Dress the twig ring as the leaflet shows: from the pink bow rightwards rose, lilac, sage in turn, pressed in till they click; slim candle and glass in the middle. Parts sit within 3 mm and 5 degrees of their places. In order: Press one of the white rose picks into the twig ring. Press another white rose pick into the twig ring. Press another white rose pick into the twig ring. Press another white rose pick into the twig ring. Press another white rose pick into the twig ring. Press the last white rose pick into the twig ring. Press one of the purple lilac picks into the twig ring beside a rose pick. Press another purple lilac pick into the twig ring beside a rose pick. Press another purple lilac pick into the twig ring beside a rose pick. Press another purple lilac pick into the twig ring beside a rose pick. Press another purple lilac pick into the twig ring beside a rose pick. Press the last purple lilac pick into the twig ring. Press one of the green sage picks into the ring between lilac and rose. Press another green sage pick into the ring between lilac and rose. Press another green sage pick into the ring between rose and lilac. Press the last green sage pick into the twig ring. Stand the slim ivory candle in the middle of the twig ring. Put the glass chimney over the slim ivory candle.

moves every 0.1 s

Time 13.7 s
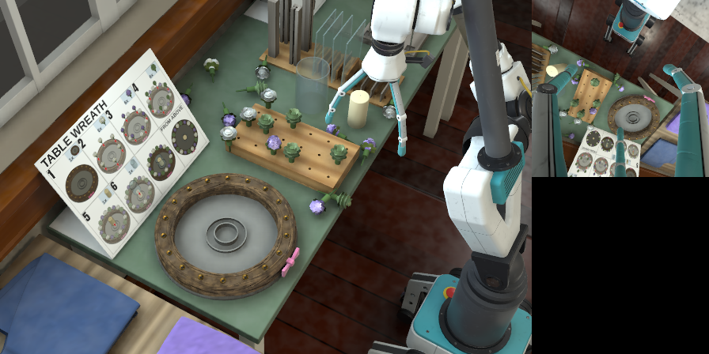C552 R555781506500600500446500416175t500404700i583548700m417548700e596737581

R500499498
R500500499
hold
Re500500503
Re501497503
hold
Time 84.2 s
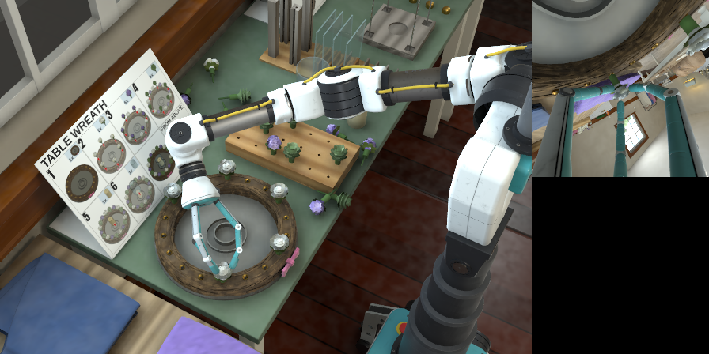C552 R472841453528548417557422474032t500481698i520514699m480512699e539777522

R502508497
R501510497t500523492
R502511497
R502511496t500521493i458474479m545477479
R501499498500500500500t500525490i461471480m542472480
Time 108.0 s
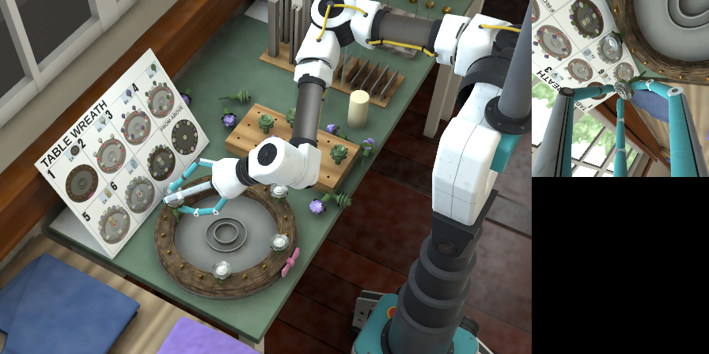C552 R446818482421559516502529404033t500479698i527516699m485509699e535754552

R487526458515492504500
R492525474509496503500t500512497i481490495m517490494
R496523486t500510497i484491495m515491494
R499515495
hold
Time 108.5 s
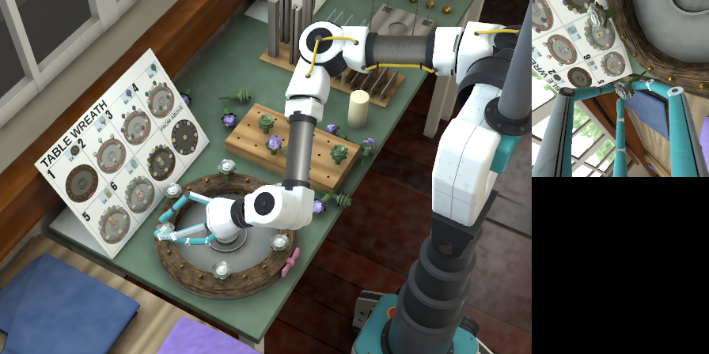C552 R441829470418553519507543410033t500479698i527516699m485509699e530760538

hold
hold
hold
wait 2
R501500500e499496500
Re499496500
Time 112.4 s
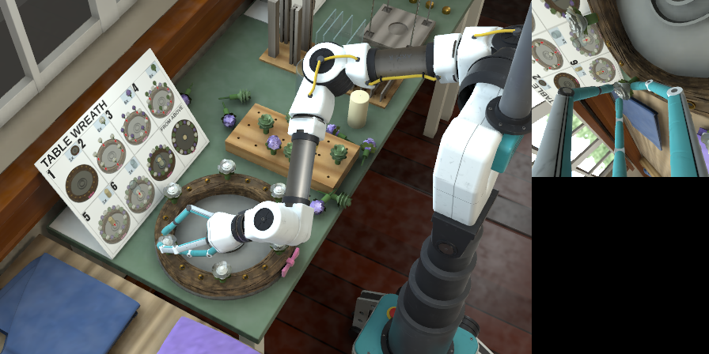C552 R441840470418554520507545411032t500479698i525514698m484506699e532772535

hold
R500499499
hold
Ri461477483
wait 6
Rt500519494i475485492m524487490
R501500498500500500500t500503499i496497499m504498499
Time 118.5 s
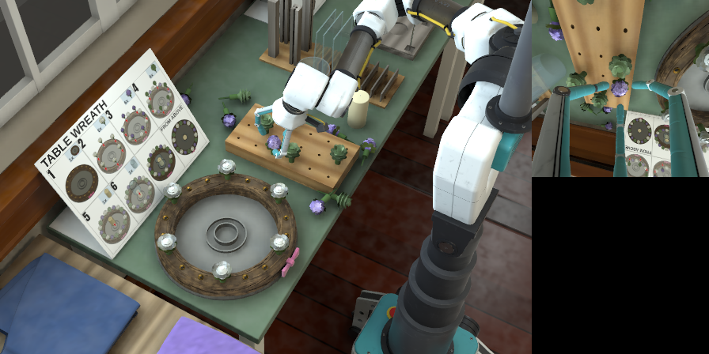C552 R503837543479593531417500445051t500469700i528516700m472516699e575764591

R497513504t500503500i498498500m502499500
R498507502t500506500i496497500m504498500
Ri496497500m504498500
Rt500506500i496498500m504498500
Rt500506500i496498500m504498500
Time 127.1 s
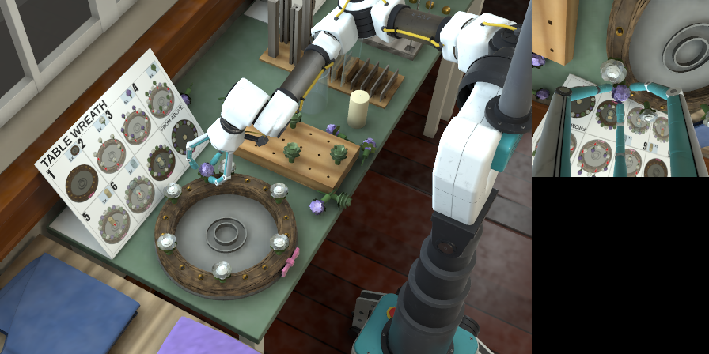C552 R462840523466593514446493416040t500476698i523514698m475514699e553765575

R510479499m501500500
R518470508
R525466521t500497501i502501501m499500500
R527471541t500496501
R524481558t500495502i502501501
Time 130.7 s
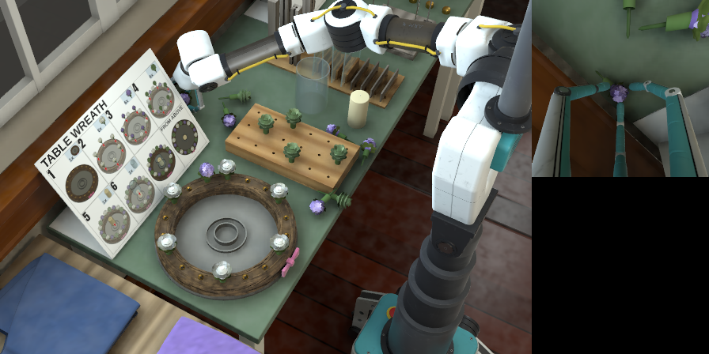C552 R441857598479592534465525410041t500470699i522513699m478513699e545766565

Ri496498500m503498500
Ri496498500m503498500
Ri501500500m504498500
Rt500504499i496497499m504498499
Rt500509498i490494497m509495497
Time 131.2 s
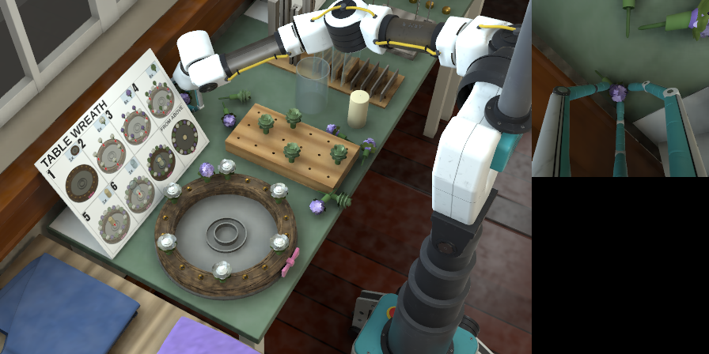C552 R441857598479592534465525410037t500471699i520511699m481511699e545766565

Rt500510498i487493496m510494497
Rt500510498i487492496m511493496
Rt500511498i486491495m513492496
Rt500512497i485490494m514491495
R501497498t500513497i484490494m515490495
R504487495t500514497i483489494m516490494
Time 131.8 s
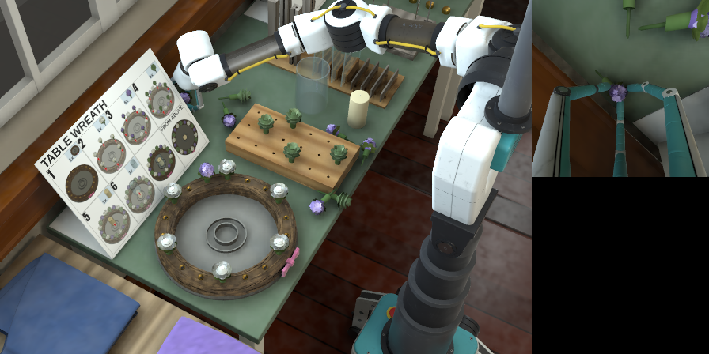C552 R441857598479592534465525410035t500472699i518511699m481511699e545766565

R509475491499500500500t500515496i482488493m518489493
R522462488494498498500t500516496i480487493m519488493
R535455485487495496500t500517496i479486492m520488493e532471543
R547453482481492494500e541469547
R553454479477490493500
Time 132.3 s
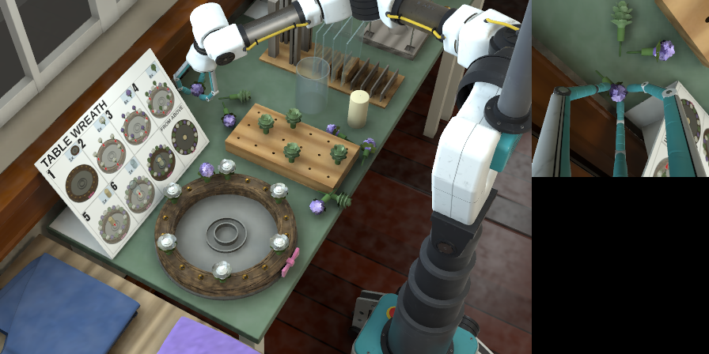C552 R454841591481597518471512405034t500472699i518511699m482511699e557757580

R554458473474489493500
R553462468473489493500
R551467462473488493500
R549470456473488494500e530496518
R546474451473489494500e527499514
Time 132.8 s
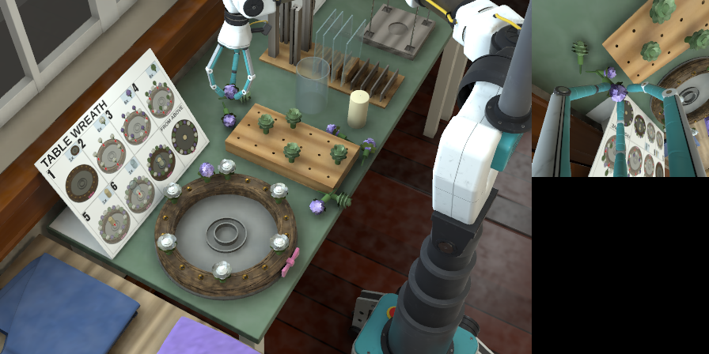C552 R477826573490597478487476404034t500472699i518511699m482511699e575751594

R543478447473489495500e523503511
R539483443473489496500
R534486440472489496500
R528491436471489497500
R523497434471489497500i480486492m519487493
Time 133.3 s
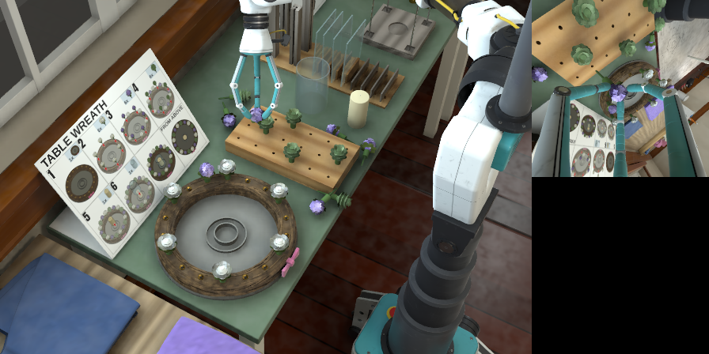C552 R492819548500583444499444417034t500472699i518511699m482511699e584755597

R516505433471490498500e494532491
R509511435472491498500e487535486
R503517442476493499500e485535484
R500522452482495499500e486533483
R500523469489497500500e489526486
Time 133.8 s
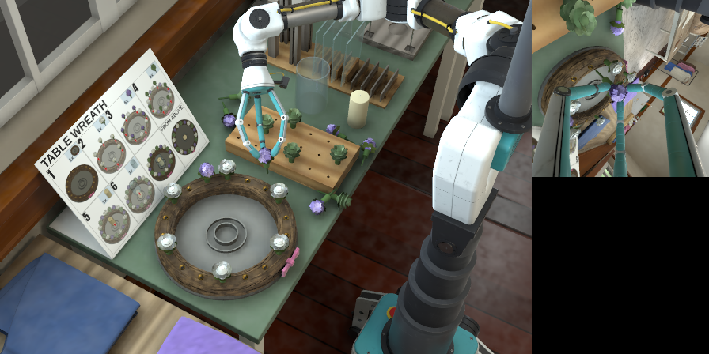C552 R497824518511554416506416446034t500472699i518511699m482510699e579770592

R500522483
R500515493
hold
hold
hold
R501499499t500522494i476482489m524484490
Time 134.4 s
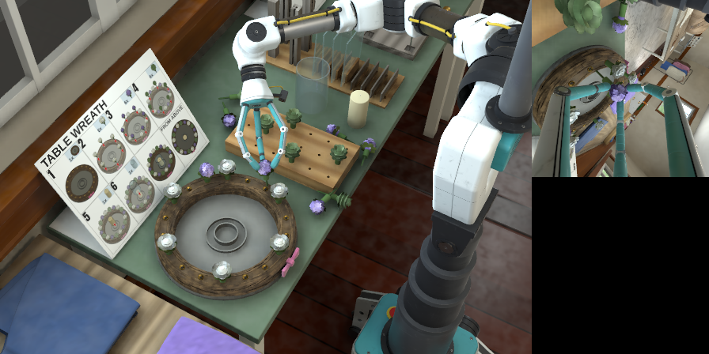C552 R496829516511552415507414449034t500472699i518511699m482510699e578774589

R501501500500500503500t500531489i465476482m535478483
R501503500500500505500t500533489i463475481m536477482
R502505500500500507500
R501506500
R501507499
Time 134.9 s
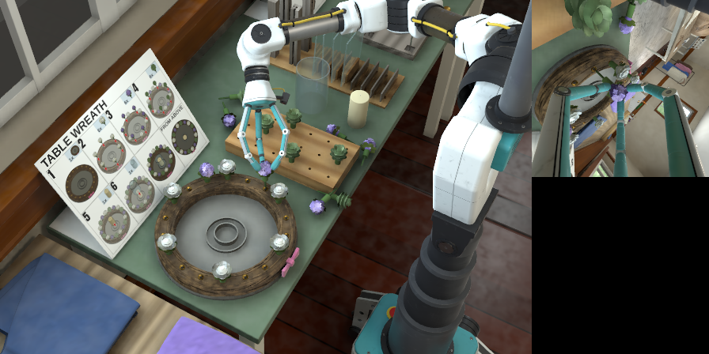C552 R497831516508552415513415449033t500472698i518510699m483511698e580776590

R500506499
R500506498
R501506499
R501506498
R501506499
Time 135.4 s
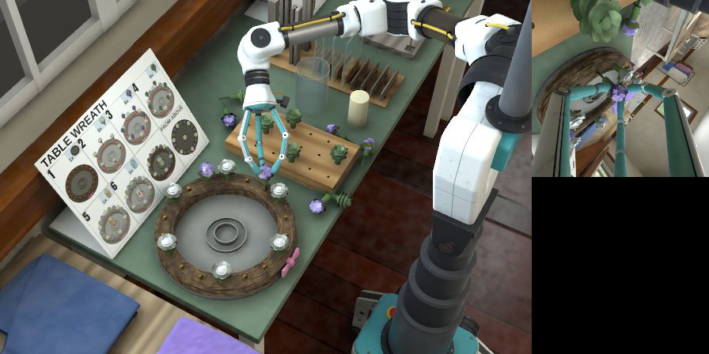C552 R497834516508552415513415449033t500472698i518510699m483511698e580777589

R500506498t500532489m535476482
R500506499
R500506499
R501506499
R501506499
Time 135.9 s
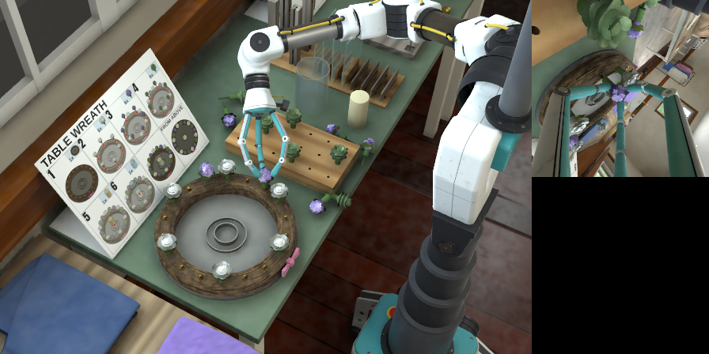C552 R497838516508552415513415449033t500472698i518510699m483510698e580779588

R500506499i464474481m534475482
R500506499
R500506498e498501499
R501506498e499501499
R500506499e499501499
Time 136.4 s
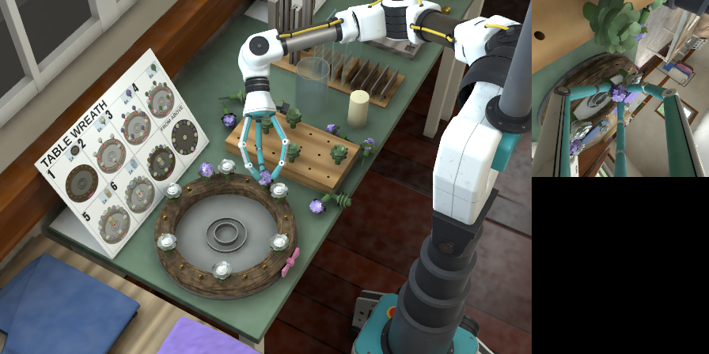C552 R497840516508552415513415449033t500473698i518511699m483511698e580780588

R500508499e499503498
R500510499500500500500i464472480
R500511499
R500511499
R499500499500500500500i462474481m538475481
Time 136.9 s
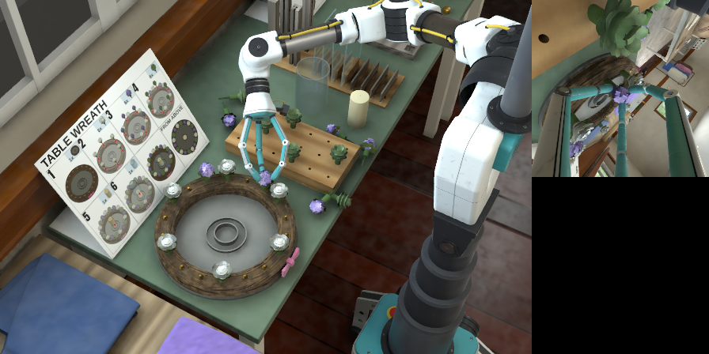C552 R497841516508551415513415450034t500477697i517515699m482515698e579780587

R500499498
R500499498
hold
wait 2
R500499499
hold
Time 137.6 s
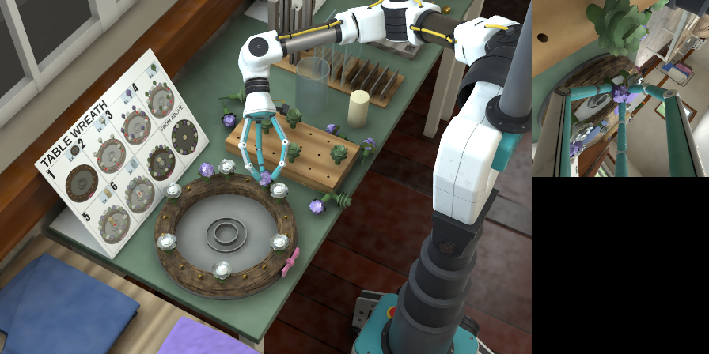C552 R497841516508551415513415450033t500476697i517514699m483514698e580780587

hold
Rm536475482
hold
R500499499
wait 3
Rt500519494i474483489m524483490
Rt500505499i494496498m506496498
R500500499t500499500i501500500m499500500
R500500499501500500500t500499500i501501500m499501500
Rt500498500i501500500m499500500
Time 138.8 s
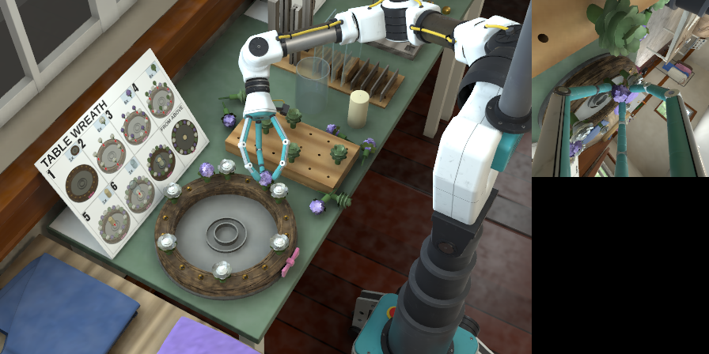C552 R497841517508551415513415450038t500474697i520516699m481516699e580780587

Rt500498500i501500500m498500500
Rt500498500
Rt500500499
Rt500502500
Rt500503500
R500497501
R499491508
R497486517503500501500i500499499
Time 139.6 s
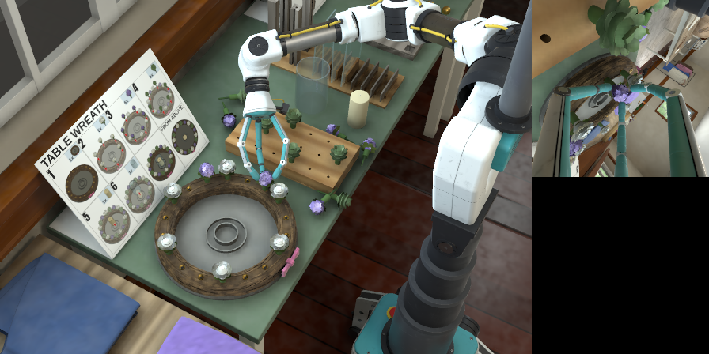C552 R496840517508552415513415449040t500474697i521516699m479516699e580780588

R494483525510497503500
R490485529519493506500i502500500m498500500
R485489531529489509500t500498501i504500501m496500500
R481494532535486511500t500497502i504500501e478462501
R478498534538484511500t500496502m497500501
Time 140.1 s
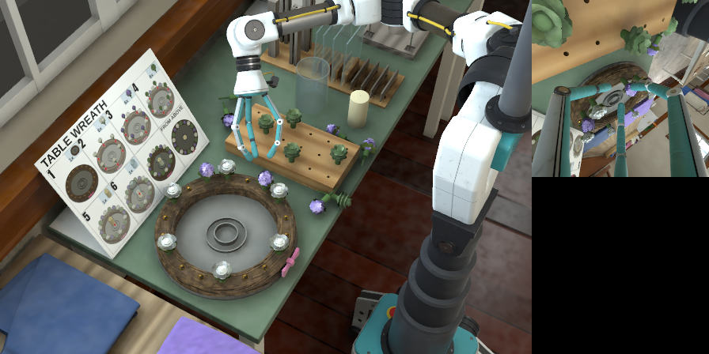C552 R492837532510576436528436429044t500473698i524516699m476516699e575768590

R477500535539482510500
R475502536539482508500i501500500m499499500
R475503536539481506500
R475504536538481504500
R477506535538481502500
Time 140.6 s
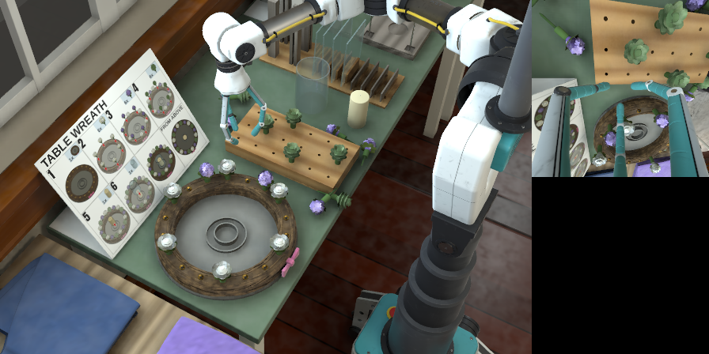C552 R482840550511598485552482417046t500471699i525515699m475515699e561757584

R479507533538481500500e468486474
R481508530536482499500
R484509526531485499500
R489512521523489499500
R494514517514494499500
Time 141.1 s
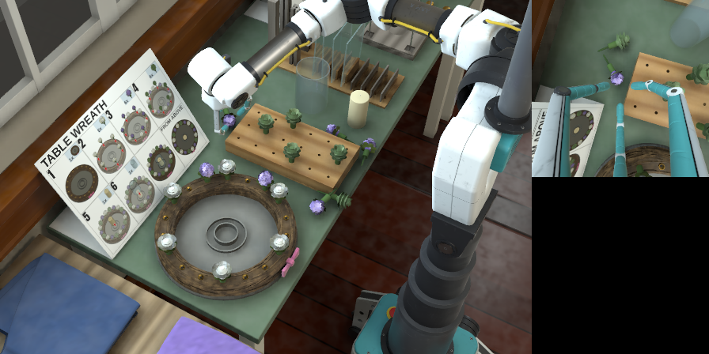C552 R473843569508591541574522436046t500471699i525515699m475515699e549753573

R498514512
R500510507
hold
hold
hold
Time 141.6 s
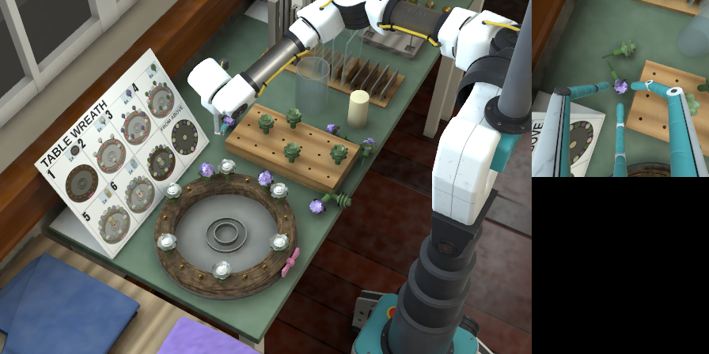C552 R472847573508588546575525439046t500471699i525515699m475515699e548756572

R502506502
R502514506
R503520509500499501500
R502520510
R502517508
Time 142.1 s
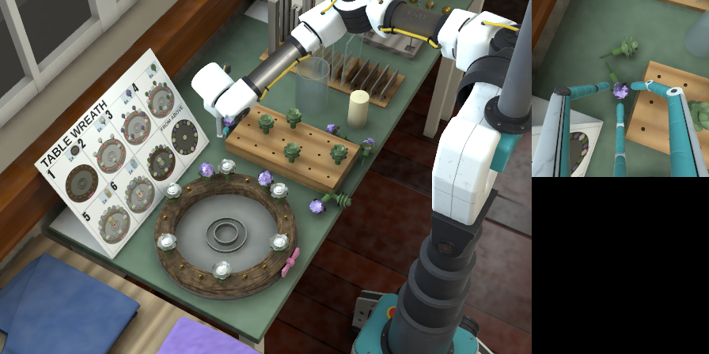C552 R473854577507588546576526440046t500471699i525515699m475515699e550759573

R502513506t500503500i498498500m502499500
R501507503t500505500i496497500m504498500
R501503501
Rt500505500i496498500m503498500
Rt500505500i496498500m503498500
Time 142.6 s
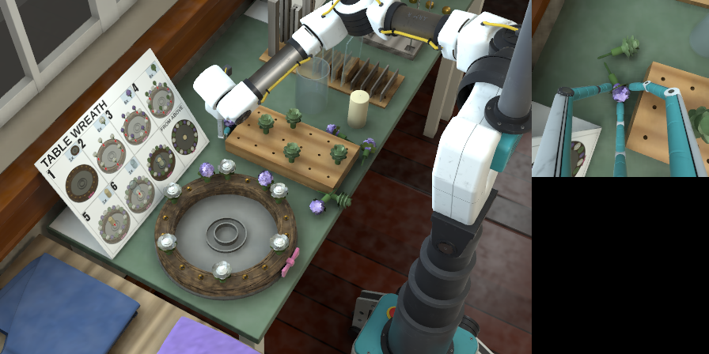C552 R473857578506588546576526440037t500476700i522513700m478513699e550761573

Rt500501500i499499500m501500500
Rt500506498i491494497m509495497
Rt500513495i482489493m518490494
Rt500518494i477487491m523487492
hold
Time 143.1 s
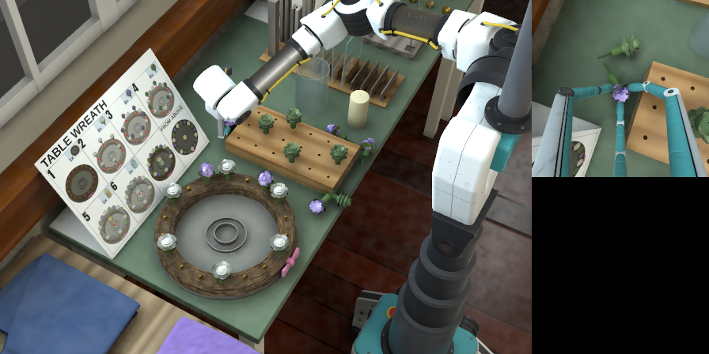C552 R473857578506588546576526440034t500478698i520512699m480512699e550761573

Ri478487492
hold
R500497498
R500488493
R499476487499500500500
R500463477494501498500
R501453468488501497500e498475504
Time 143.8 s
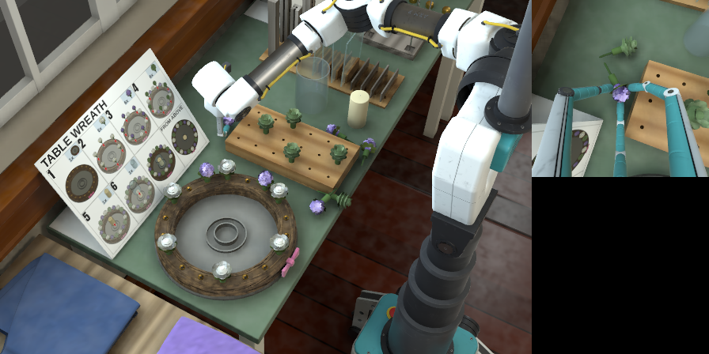C552 R473853576506589546576525440034t500478698i520512699m480512699e550758573

R503450458482502495500
R504450452478502494500
R506453448476502493500
R505457445475502493500
R506462442475503494500
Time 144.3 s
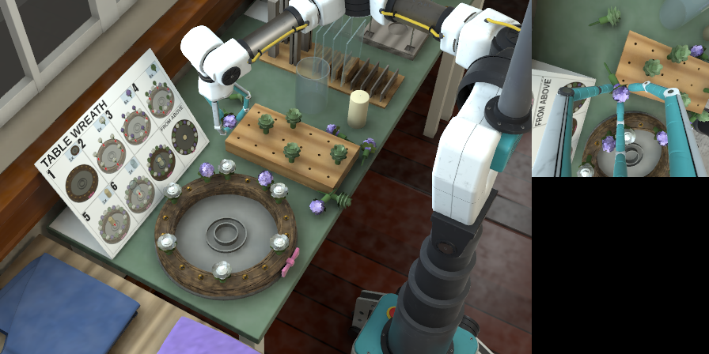C552 R475831552515598514575498434034t500478698i520512699m480512699e550749574

R506466439475503494500e495495495
R507471437476503494500
R507474436476502494500
R507479434476502495500
R507482433476502495500
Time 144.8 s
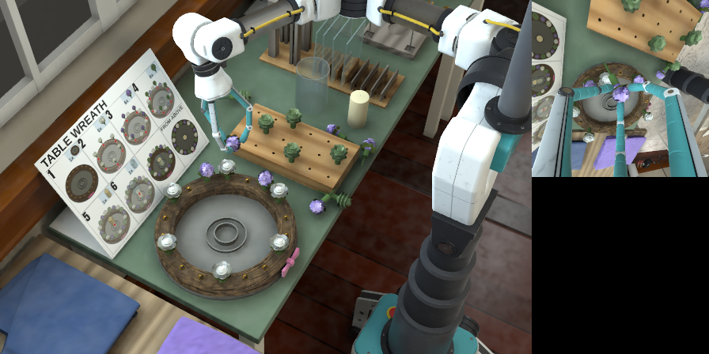C552 R478818522523595477571468437034t500478698i520512699m480512699e547749572

R508487432476502495500e495518491
R508490432476503495500e496521491
R508495431475503495500e497526490
R508500432474503495500e498533489
R507506433474503496500
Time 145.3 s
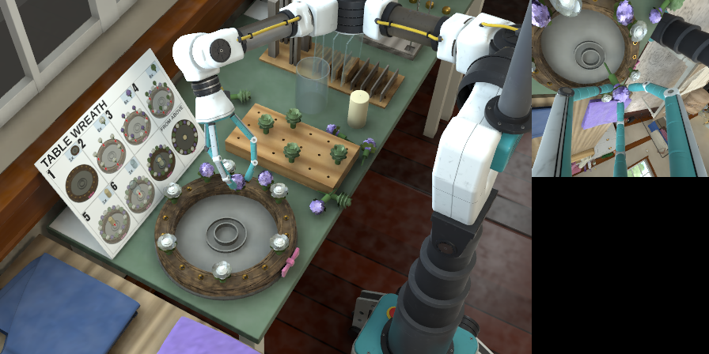C552 R481814490527578444566442452034t500478698i520512699m480512699e546759568

R507513434473503496500
R507519437473504496500
R508526440474504496500
R506530449479503497500e507546478
R505532460485503498500
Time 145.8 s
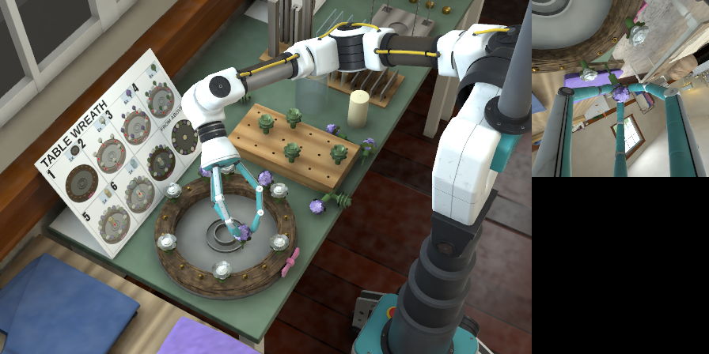C552 R484821461528549417560424475034t500478698i520512699m480512699e547781559

R503529474492502499500
R502524487
R501515495499500500500
hold
hold
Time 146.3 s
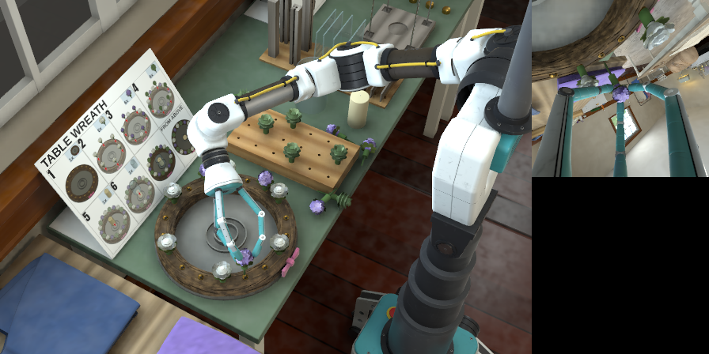C552 R485830455528542414559421480034t500478698i520512699m480512699e548788554

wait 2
Rt500515496i477487492m522488492
Rt500519494i473484489m527486490
R501501498501500501500t500528490i462478482m538479483
R501503498502500501500t500530489i460477480m539478481
R501505498m539478481
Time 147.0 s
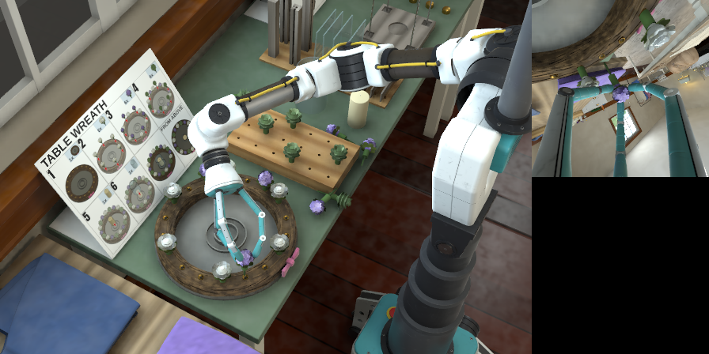C552 R485831454527543414559422480033t500479698i520512699m480512699e549788554

R501506499502500500500i459477480
R501506499502500500500
R501506499
R501506498
R501507498
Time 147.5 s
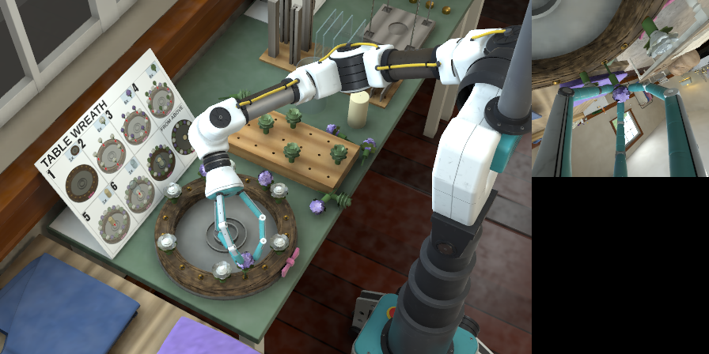C552 R485833455527545415559423478033t500479698i520512699m480512698e549789554

R500507499
R500507499
R500506499
R501506498
R501506498
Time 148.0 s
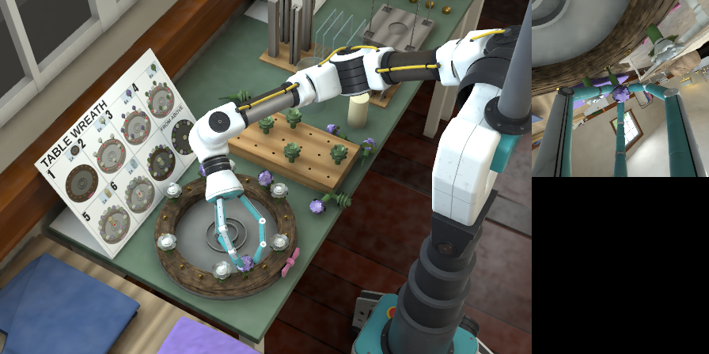C552 R485837455527545415559423478033t500479698i520513699m480512698e549790553

R501506498
R500506499e499500498
R500507499e499500497
R500507499e500500498
R501506498
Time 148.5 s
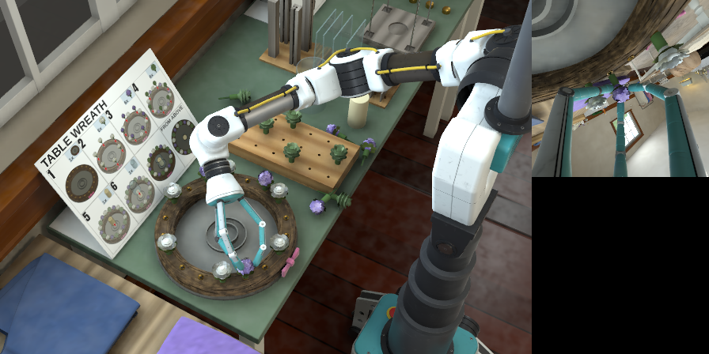C552 R485840455527545415559423478033t500479698i520513699m480512698e549791552

R501506498t500528490m540478481
R501506498
R501507498
R501509498i460474480
R501511498
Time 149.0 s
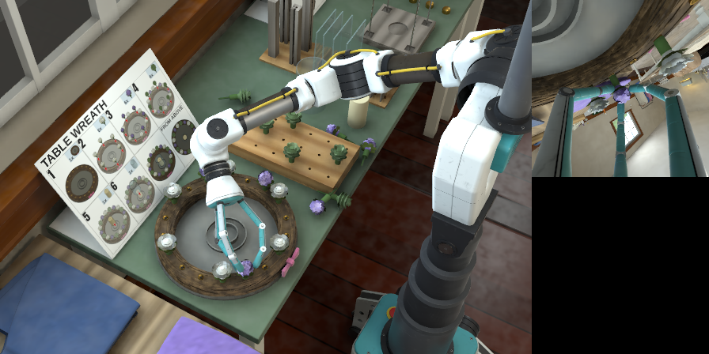C552 R485842455527545415560423478033t500481697i519515699m479513699e549791551

R502511498t500525491i461473480m541477480
hold
Rt500526490i462473481m540474481
R501499498501500500500
hold
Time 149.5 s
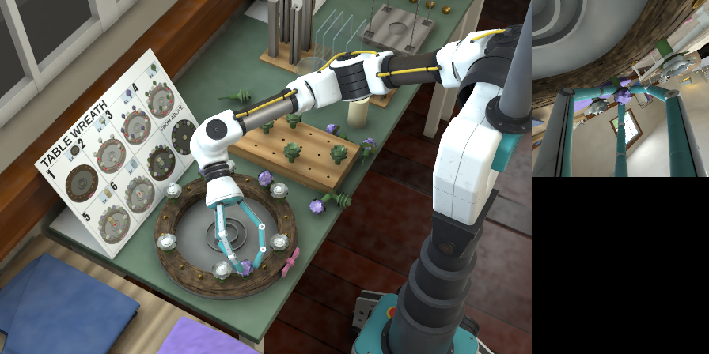C552 R484842455527544414560423479033t500483696i518517699m478515699e548792550

hold
hold
Rt500527490i462474481m539476482
hold
R500499499500500500500
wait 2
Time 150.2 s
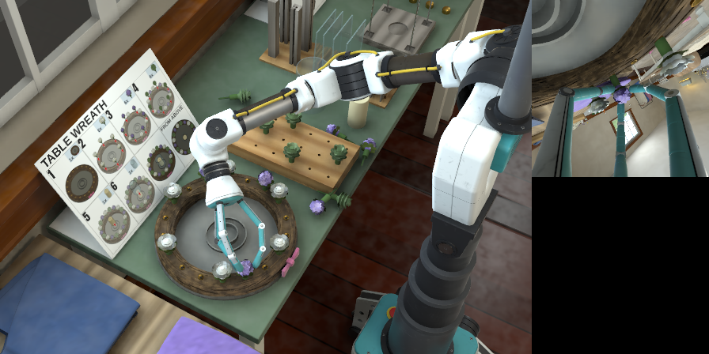C552 R484842455527544415560423479033t500482697i519515699m479514699e549792550

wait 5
Rt500520493i472482489m528483490
R501500498t500506498i492495498m508495498
R502501498501501500500t500499500i501500500m499500500
Rt500499500i501500500m499501500
Rt500498500i501501500m499501500
Rt500498500i502501500m499500500
